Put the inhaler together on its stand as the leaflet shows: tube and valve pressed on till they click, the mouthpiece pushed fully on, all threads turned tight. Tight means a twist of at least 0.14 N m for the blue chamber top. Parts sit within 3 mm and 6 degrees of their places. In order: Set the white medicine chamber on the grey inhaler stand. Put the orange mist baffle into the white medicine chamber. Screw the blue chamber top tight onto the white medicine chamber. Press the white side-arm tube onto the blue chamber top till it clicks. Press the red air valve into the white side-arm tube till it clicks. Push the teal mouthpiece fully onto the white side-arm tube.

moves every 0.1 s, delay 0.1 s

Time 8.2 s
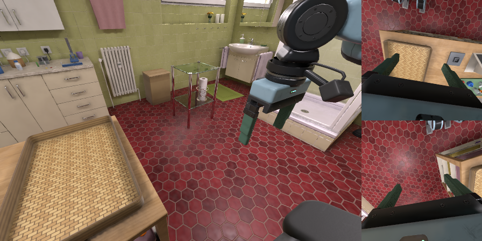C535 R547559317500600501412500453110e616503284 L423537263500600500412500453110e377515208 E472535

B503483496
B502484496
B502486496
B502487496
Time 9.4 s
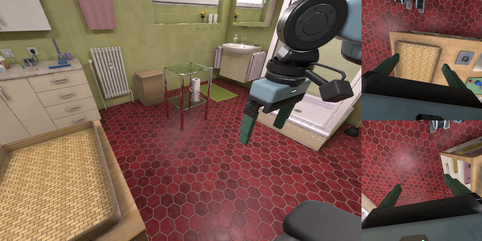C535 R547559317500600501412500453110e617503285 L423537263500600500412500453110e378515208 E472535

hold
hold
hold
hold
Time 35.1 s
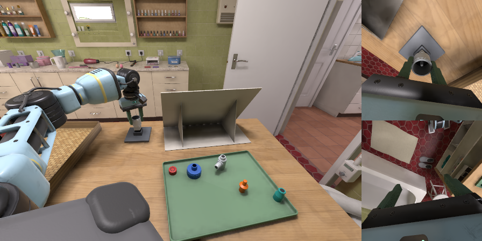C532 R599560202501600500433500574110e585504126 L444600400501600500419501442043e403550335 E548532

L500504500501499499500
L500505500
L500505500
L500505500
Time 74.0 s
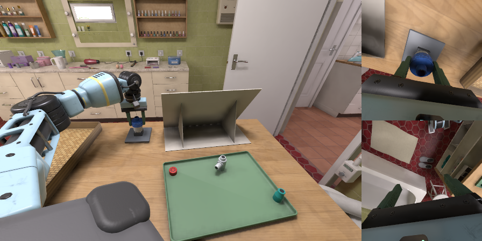C532 R599561203501600500433500574110e585504127 L445602400500600500402500482053e404553336 E548532

L501501501500506500500
hold
hold
L500500500500500500500
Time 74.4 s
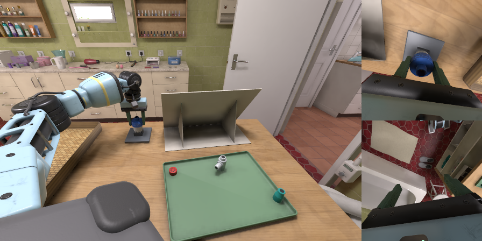C532 R599561203501600500433500574110e585504127 L445602400500600499401500488053e404553336 E548532

hold
hold
hold
L500500501500500500516
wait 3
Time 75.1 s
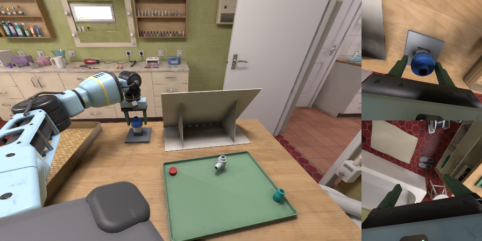C532 R599561203501600500433500574110e585504127 L445602401500600499401500488069e404553336 E548532

L500500499
hold
hold
L500488501501501500500
L501475500
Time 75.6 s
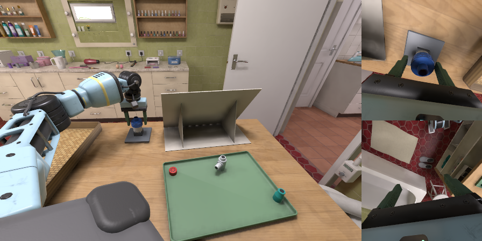C532 R599561203501600500433500574110e585504127 L445602400500600499401500488069e404553336 E548532

L503464495500498500500
L505461486500494500473
L508475470500488500500
L511493456500482500500
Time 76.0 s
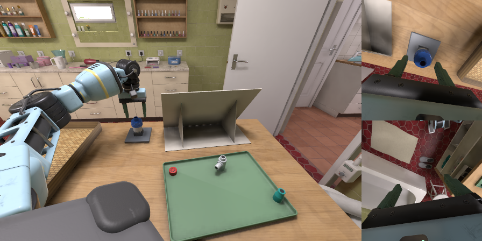C532 R599561203501600500433500574110e585504127 L446588398500600500401500485067e404551335 E548532

L517502451500478500500
L524503453500475500500
L531504457499473499500
L536505460499472499500
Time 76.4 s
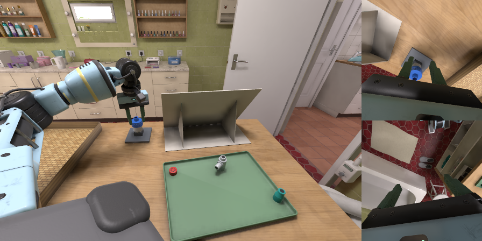C532 R599561203501600500433500574110e585504127 L453587378499600501411500455042e396549330 E548532

L540506464500471500500
L544505469500471500500
L547504474500470499500
L549504477500470499500e534506519
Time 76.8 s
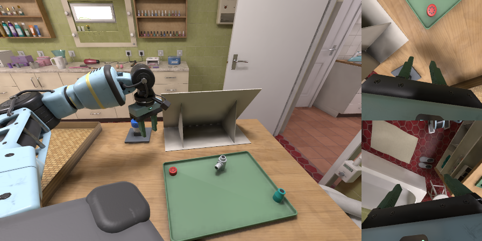C532 R599561203501600500433500574110e585504127 L470589363499600501438500422042e401551334 E548532

L550505481500470500500
L551504484500470500500
L552505486500471500500
L552504489500471499500
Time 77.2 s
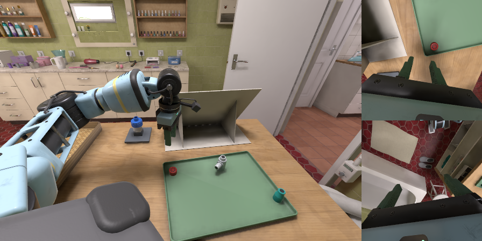C532 R599561203501600500433500574110e585504127 L492590354499600500478500402042e418554342 E548532

L552504491500472499500
L552504492501472500500e551502506
L553504493501472500500e550494503
L552504495501473499500e547492500
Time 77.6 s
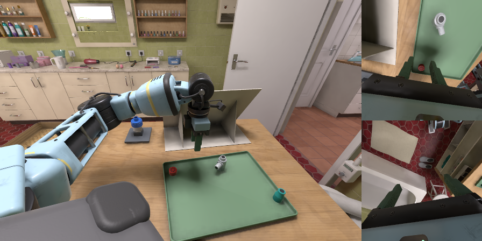C532 R599561203501600500433500574110e585504127 L515592350499600500521500402042e441557346 E548532

L547506497501476499500e544498497
L540511498500480500500
L526516499500487500500
L512518499501493499500
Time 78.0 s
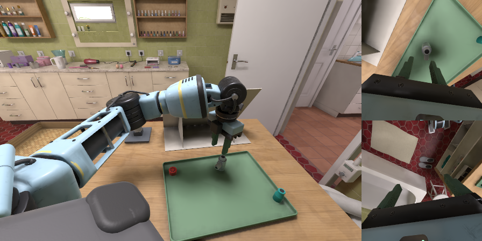C532 R599561203501600500433500574110e585504127 L535595348499600500554500416042e460556345 E548532

L503511500
hold
hold
L500501500
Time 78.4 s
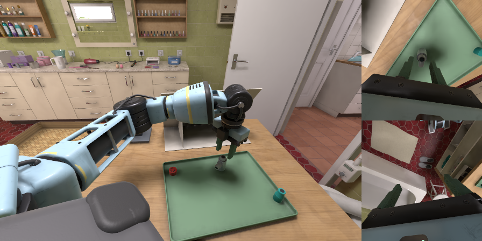C532 R599561203501600500433500574110e585504127 L539600348500600500559501420042e463558345 E548532

hold
L499500500
hold
hold
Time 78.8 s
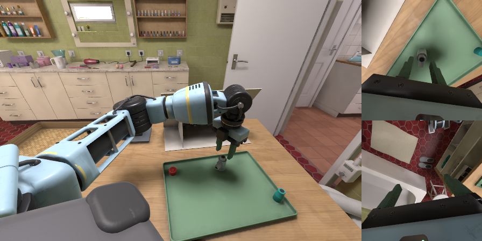C532 R599561203501600500433500574110e585504127 L538600348500600500559501420042e462558345 E548532

L500506500
L500513499499500500500
L499515499
L500512500
